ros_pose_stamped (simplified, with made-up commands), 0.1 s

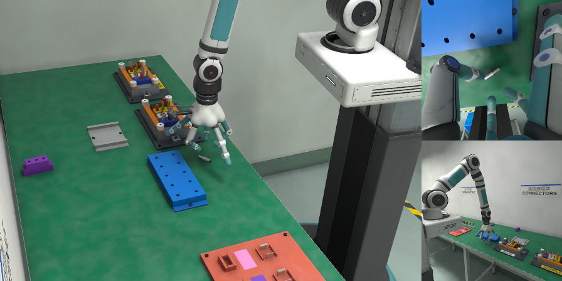R 453 -13 51, 0 0 -100, -82 -57 0, 48, tips 0 -32 134, 113 -37 129, 19 26 134, -19 26 134, -112 -36 129. Base. Camera 797 1233 884, -23 -81 -53, -97 26 3
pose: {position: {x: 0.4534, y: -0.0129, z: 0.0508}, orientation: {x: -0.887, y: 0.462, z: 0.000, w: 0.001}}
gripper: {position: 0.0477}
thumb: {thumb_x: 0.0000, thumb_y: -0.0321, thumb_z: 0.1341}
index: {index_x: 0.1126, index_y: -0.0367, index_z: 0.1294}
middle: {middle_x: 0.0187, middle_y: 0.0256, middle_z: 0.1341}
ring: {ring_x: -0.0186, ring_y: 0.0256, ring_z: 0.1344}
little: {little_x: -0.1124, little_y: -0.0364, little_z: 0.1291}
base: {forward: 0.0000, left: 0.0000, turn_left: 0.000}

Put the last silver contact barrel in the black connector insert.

pose: {position: {x: 0.4535, y: -0.0129, z: 0.0420}, orientation: {x: -0.887, y: 0.462, z: -0.001, w: 0.001}}
gripper: {position: 0.0318}
thumb: {thumb_x: 0.0000, thumb_y: -0.0267, thumb_z: 0.1322}
index: {index_x: 0.1120, index_y: -0.0366, index_z: 0.1298}
middle: {middle_x: 0.0127, middle_y: 0.0177, middle_z: 0.1321}
ring: {ring_x: -0.0126, ring_y: 0.0176, ring_z: 0.1324}
little: {little_x: -0.1121, little_y: -0.0364, little_z: 0.1295}
